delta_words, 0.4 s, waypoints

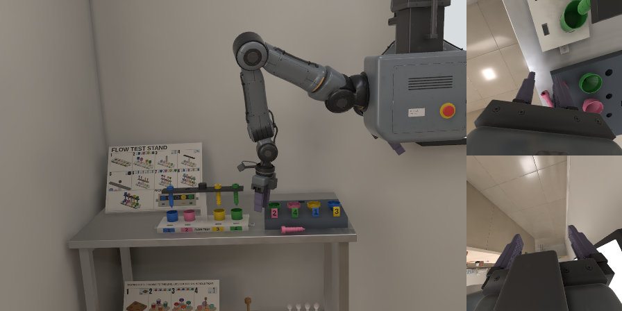R 607 350 1667, 57 81 -10, 16 0 99, 94. L 73 508 1528, -13 99 8, 52 0 86, 37. Camera 606, -1 20 98, 100 5 0

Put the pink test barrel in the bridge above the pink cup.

R right 0 tipaway 0 L right 30 down 21 near 15 tipnear 6 ccw 20 tipright 16
